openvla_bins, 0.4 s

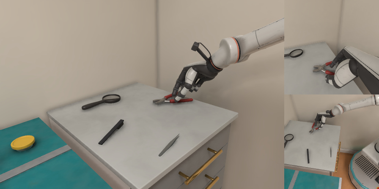R 145 1 865, -51 80 31, -3 -38 93, 19, tips 21 38 177, 21 95 179, 9 62 105, -14 57 94, -31 55 85. Camera 364, -4 -93 -37

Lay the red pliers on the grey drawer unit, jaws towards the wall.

128 118 130 128 116 123 94 128 110 128 129 146 127 128 128 128 128 128 128 128 128 128
